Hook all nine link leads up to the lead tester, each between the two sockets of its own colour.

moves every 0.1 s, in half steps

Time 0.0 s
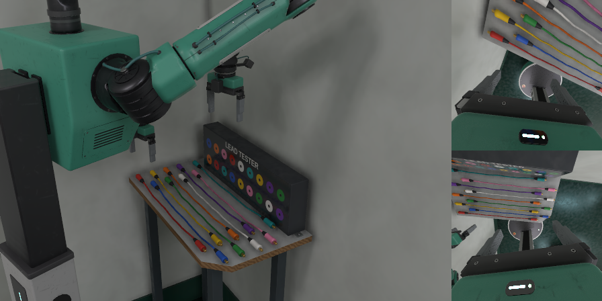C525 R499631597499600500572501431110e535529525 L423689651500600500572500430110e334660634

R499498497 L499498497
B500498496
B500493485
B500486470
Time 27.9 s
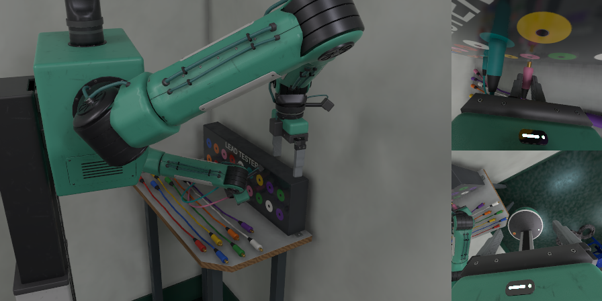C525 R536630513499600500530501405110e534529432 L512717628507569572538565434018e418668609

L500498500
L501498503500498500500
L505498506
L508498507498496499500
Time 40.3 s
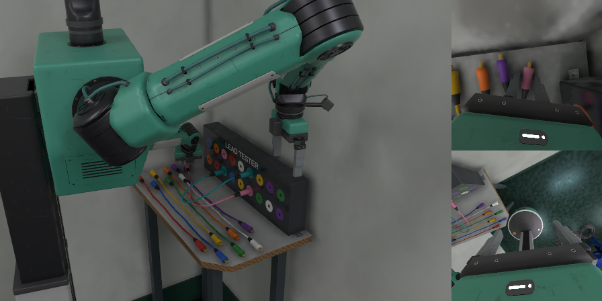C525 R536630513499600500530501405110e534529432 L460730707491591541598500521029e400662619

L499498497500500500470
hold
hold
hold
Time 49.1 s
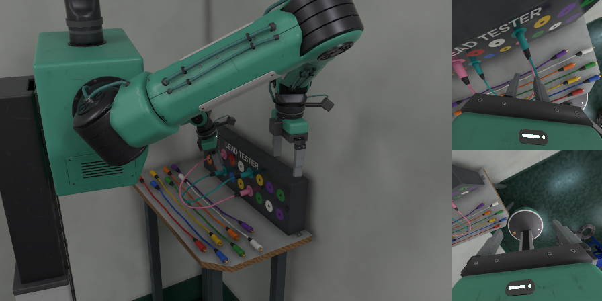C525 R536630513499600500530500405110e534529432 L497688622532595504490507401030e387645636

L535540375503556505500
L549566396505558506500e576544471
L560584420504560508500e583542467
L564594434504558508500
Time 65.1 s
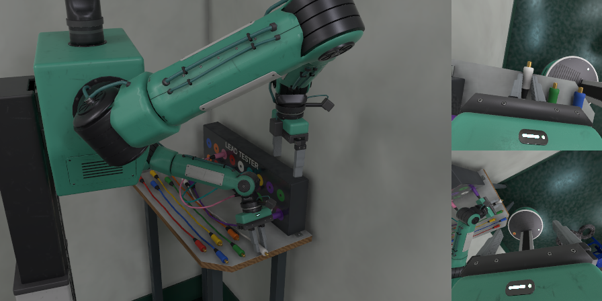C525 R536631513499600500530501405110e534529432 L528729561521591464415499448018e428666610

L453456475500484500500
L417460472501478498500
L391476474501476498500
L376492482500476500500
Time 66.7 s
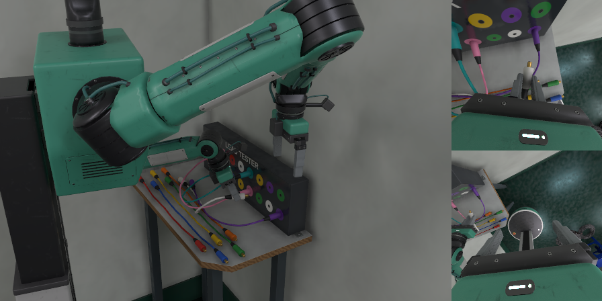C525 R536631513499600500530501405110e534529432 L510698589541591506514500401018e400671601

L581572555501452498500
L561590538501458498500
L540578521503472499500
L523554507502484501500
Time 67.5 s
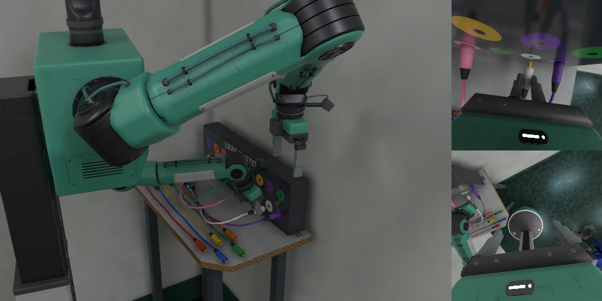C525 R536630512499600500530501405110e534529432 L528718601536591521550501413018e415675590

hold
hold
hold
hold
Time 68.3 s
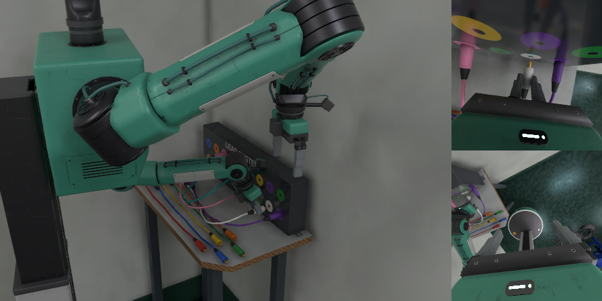C525 R536630513499600500530501405110e534529432 L528718601536591521549500413018e415675590

L507496504501498498500
L509496505
L513496506501498498500
L516496509
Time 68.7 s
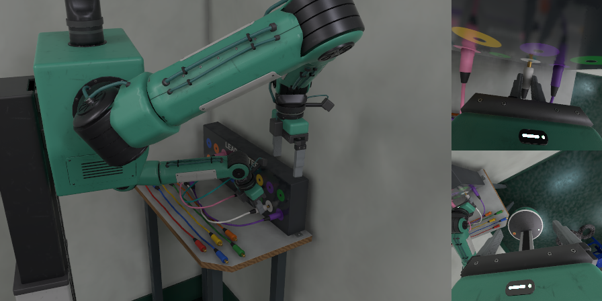C525 R536630513499600500530501405110e534529432 L531718602536591522550500414018e417675590

L518496510
L519498512
L517498512
L519498512
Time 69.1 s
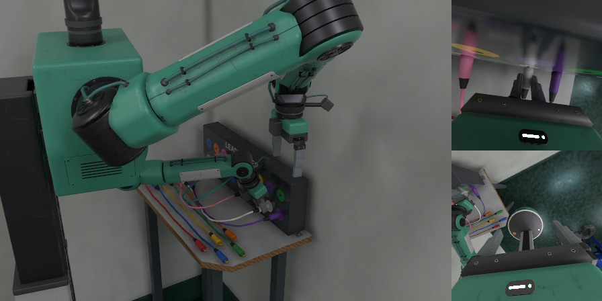C525 R536630512499600500530501405110e534529432 L533717604536591521551500414018e420674591

L513498510
L513498510
hold
hold
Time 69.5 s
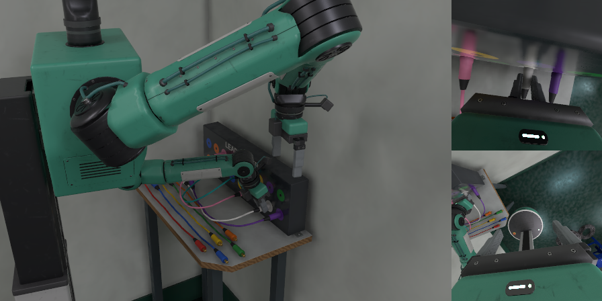C525 R535630512499600500530501405110e534529432 L533717604535591521551500414018e421674591

L508498507
L505498506
L499498502
L496498499
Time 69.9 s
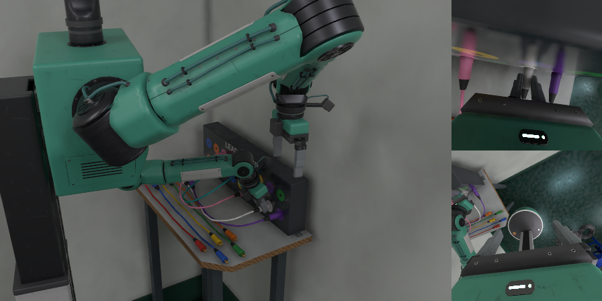C525 R536631513499600500530501405110e534529432 L533717604536591521551500414018e420674591

L496498499
hold
hold
hold
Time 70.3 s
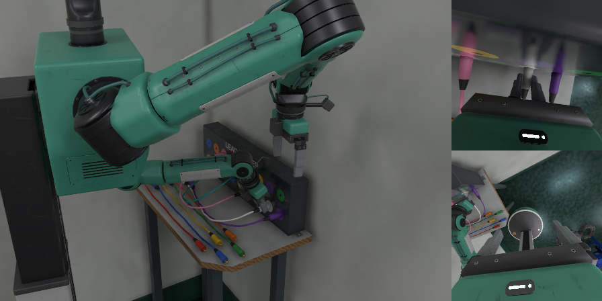C525 R536630513499600500530501405110e534529432 L533717604537591522551500414018e419674590

L496498499500500500512
hold
hold
hold
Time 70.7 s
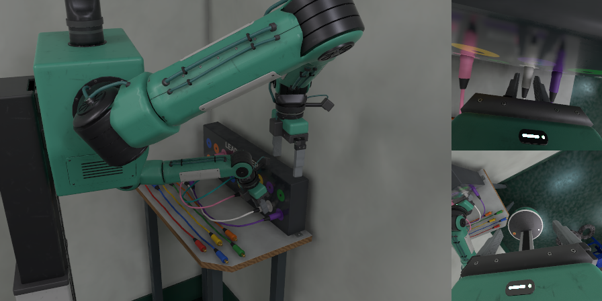C525 R536630512499600500530501405110e534529432 L533717603536591522551500414030e419674590

L498496499
L494478498500498500500
L485456493500500500500
L470426482500514500500
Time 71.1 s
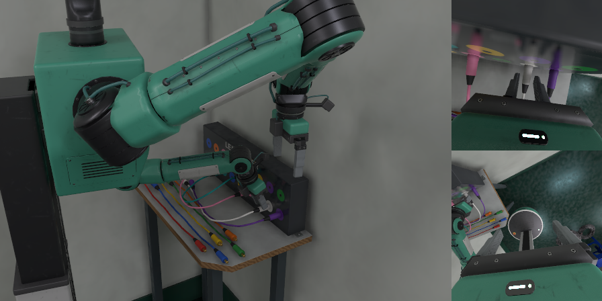C525 R536631513499600500530501405110e534529432 L532713603536591522551500414030e418674591

L457408470500534500500
L449416463500550500500
L444438459500560500500
L438462456500564500500
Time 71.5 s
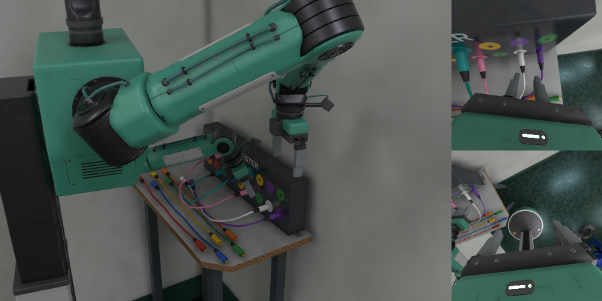C525 R536630513499600500530501405110e534529432 L520696595542590507515501401030e409672600

L435478453500564500500
L431494451497564501500
L431506451497564501500
L436522455500562500500
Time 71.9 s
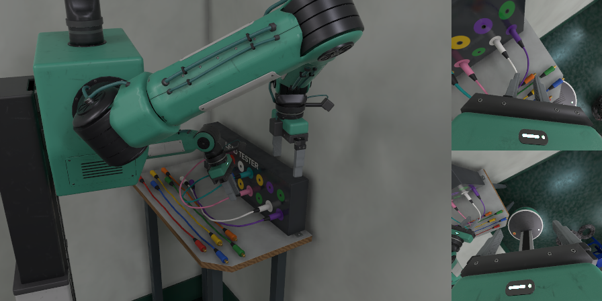C525 R536630513499600500530501405110e534529432 L506695585540591487469501405030e397665613

L443538461500562500500
L449550467497562501500
L456558472497562501500
L462564475500560500500
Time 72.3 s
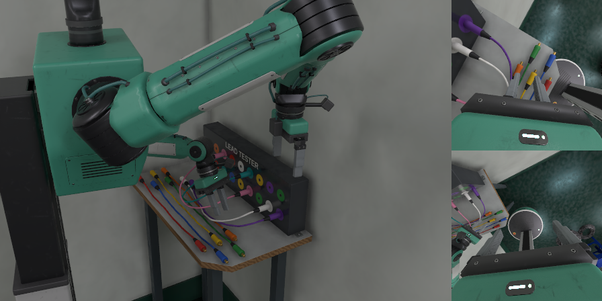C525 R536630513499600500530501405110e534529432 L497705578532591472434500425030e391658623

L467562479500556500500
L474550483500544500500
L485532489500528500500
L491514495500514500500
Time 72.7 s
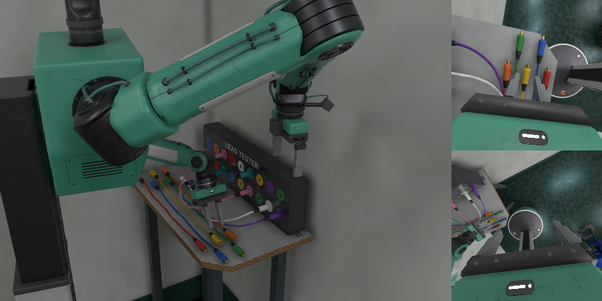C525 R536630513499600500530501405110e534529432 L492716575521591464413500450030e393656627

hold
hold
hold
L499518497
L501538496
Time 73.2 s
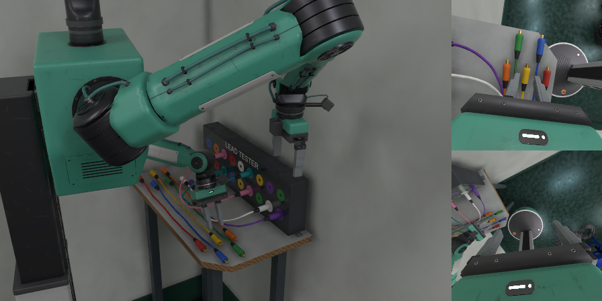C525 R536630513499600500530501405110e534529432 L492718575521591463413500451030e394656627

L501552496
L501552496498498499500
L499542497
L496528499500500500500
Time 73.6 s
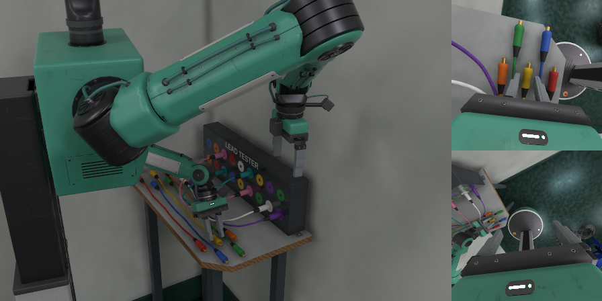C525 R536631513499600500530501405110e534529432 L493729575521590463413500451030e394658624

L498514499
hold
hold
L499500497500500500470
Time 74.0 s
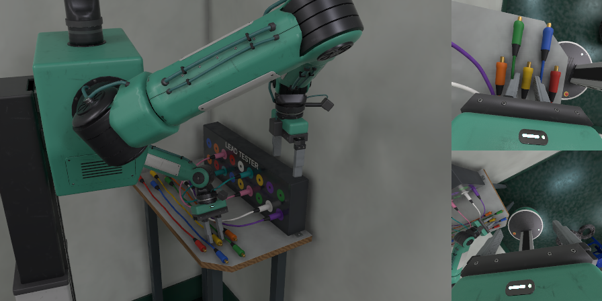C525 R536630513499600500530501405110e534529432 L492730575521590463413500451030e395659623

hold
hold
hold
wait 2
L485484495500496500500
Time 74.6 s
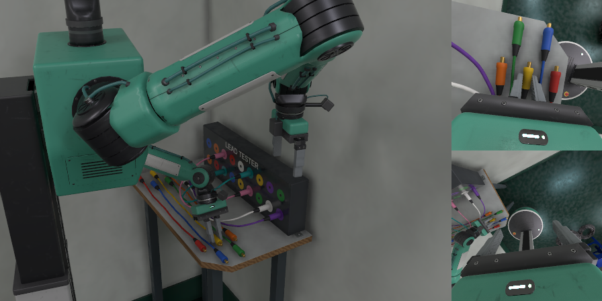C525 R536630513499600500530501405110e534529432 L493730575521590463413500451018e395659623

L470466495500488500500e464492501
L450440512497474501500e434476511
L441420536496460501500e414458521
L458410567496448501500
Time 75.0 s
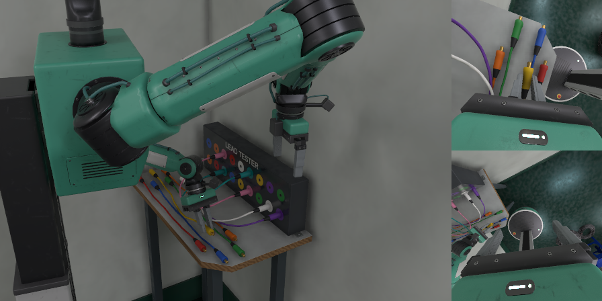C525 R536631513499600500530501405110e534529432 L485721576525590465420499440018e381653625

L486412592495444503500
L507416607495442503500
L517422612495442503500
L523430614496442501500e482478509
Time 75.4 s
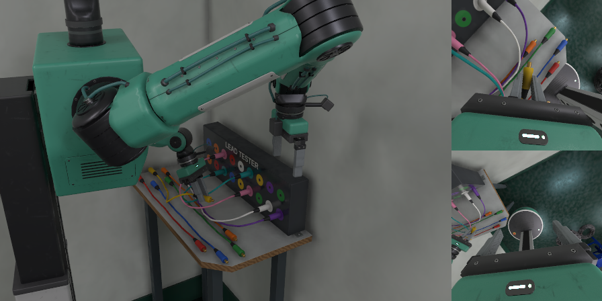C525 R536631513499600500530501405110e534529432 L483701599538589476456494410018e371643632

L525440615496440501500e492494500
L530466612496440501500
L541496609495438503500
L554534596495440503500
